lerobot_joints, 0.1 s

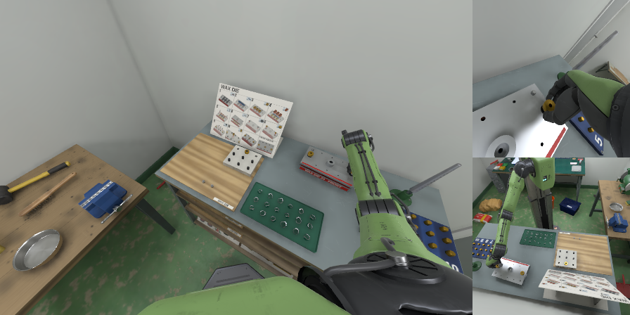R joints 27 43 64 -96 87, 453 -614 78, 0 -2 -100, -32 -95 1, 23, tips 15 27 124, 23 65 125, 6 64 125, -10 43 56. Torso joints 775. Base. Camera 125 -11 675, 63 -10 -77, -15 -99 0
{"j1.pos": 27.0, "j2.pos": 43.4, "j3.pos": 63.5, "j4.pos": -95.6, "j5.pos": 86.6, "grip.pos": 24, "thumb_x.pos": 15.0, "thumb_y.pos": 27.2, "thumb_z.pos": 124.3, "index_x.pos": 23.4, "index_y.pos": 65.3, "index_z.pos": 125.2, "middle_x.pos": 6.3, "middle_y.pos": 64.2, "middle_z.pos": 125.2, "ring_x.pos": -9.8, "ring_y.pos": 42.6, "ring_z.pos": 55.9, "t1.pos": 774.6, "forward.pos": 0.0, "left.pos": 0.0, "turn_left.pos": 0.0}

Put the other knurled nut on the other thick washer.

{"j1.pos": 26.9, "j2.pos": 43.3, "j3.pos": 63.5, "j4.pos": -95.5, "j5.pos": 86.6, "grip.pos": 28, "thumb_x.pos": 15.0, "thumb_y.pos": 24.2, "thumb_z.pos": 124.3, "index_x.pos": 22.5, "index_y.pos": 68.3, "index_z.pos": 125.2, "middle_x.pos": 6.3, "middle_y.pos": 67.2, "middle_z.pos": 125.2, "ring_x.pos": -9.8, "ring_y.pos": 42.6, "ring_z.pos": 55.8, "t1.pos": 774.5, "forward.pos": 0.0, "left.pos": 0.0, "turn_left.pos": 0.0}
